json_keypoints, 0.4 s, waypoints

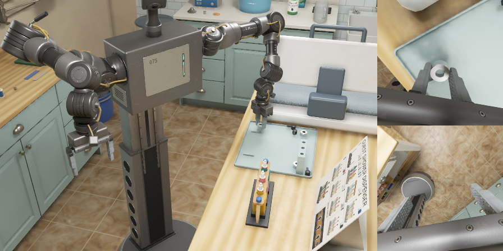R 417 -476 408, 0 0 -100, 0 -100 0, 110. L 171 507 39, 0 0 -100, 100 -7 0, 33. Base. Camera 1488 -884 1230, -69 50 -53, 60 80 -3
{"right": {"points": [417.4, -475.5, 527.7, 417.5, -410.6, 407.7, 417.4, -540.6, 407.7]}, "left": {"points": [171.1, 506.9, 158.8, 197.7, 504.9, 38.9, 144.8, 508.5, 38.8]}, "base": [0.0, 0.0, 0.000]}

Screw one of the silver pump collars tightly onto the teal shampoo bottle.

{"right": {"points": [417.7, -476.1, 527.4, 417.7, -411.0, 407.4, 417.7, -541.0, 407.4]}, "left": {"points": [279.2, 405.6, 212.9, 300.9, 403.7, 93.0, 258.6, 406.9, 92.8]}}
